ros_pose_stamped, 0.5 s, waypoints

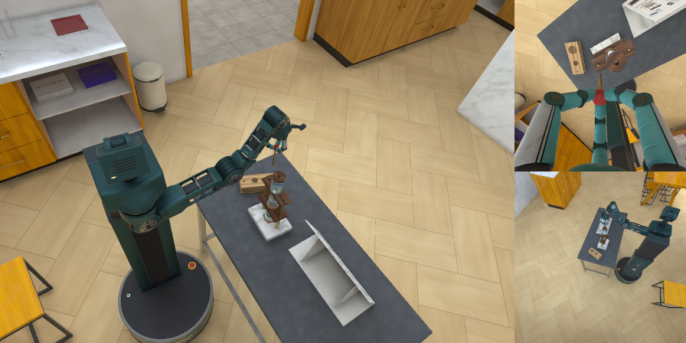R 17 579 534, -1 2 -100, 55 -84 -3, 15, tips 0 -17 150, 13 8 150, -13 7 150. Base. Camera 784 -53 1640, -49 36 -79, 49 87 9
pose: {position: {x: 0.0169, y: 0.5787, z: 0.5337}, orientation: {x: -0.958, y: -0.285, z: 0.003, w: 0.014}}
gripper: {position: 0.0148}
thumb: {thumb_x: 0.0000, thumb_y: -0.0172, thumb_z: 0.1503}
index: {index_x: 0.0133, index_y: 0.0077, index_z: 0.1499}
middle: {middle_x: -0.0126, middle_y: 0.0073, middle_z: 0.1500}
base: {forward: 0.0000, left: 0.0000, turn_left: 0.000}

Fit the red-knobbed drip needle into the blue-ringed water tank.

pose: {position: {x: 0.0705, y: 0.5833, z: 0.5271}, orientation: {x: -0.965, y: -0.263, z: -0.001, w: 0.011}}
gripper: {position: 0.0001}
thumb: {thumb_x: 0.0000, thumb_y: 0.0019, thumb_z: 0.1396}
index: {index_x: -0.0097, index_y: -0.0073, index_z: 0.1329}
middle: {middle_x: 0.0114, middle_y: -0.0077, middle_z: 0.1320}
base: {forward: 0.0001, left: 0.0000, turn_left: 0.000}
